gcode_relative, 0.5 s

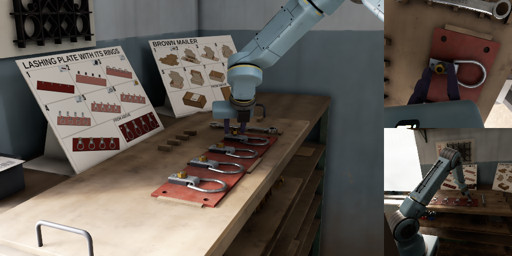R 617 -268 873, 19 -42 -89, -90 -43 2, 32. Base. Camera 256 816 1187, 41 -87 -26, -91 -42 -2

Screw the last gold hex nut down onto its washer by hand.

G91 G1 X6.7 Y-4.6 Z-1.6 A18.1 B8.9 C24.8 S32.0
